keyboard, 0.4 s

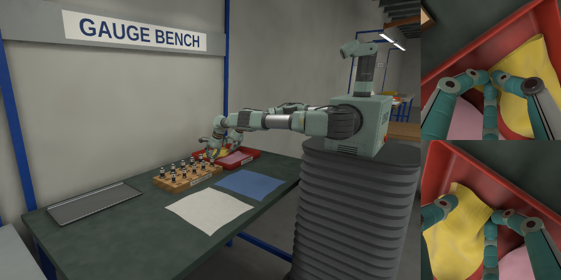R 133 491 1570, -31 91 27, 68 41 -60, 33, tips 0 -54 147, 8 5 146, -8 5 147. L -5 490 1406, -28 93 26, -69 -38 61, 4, tips 0 9 147, 9 -6 147, -8 -6 147. Base. Camera 1372, 0 26 97, 100 0 0

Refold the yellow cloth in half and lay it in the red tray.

R> a6 w4 i1 j1 L> x2
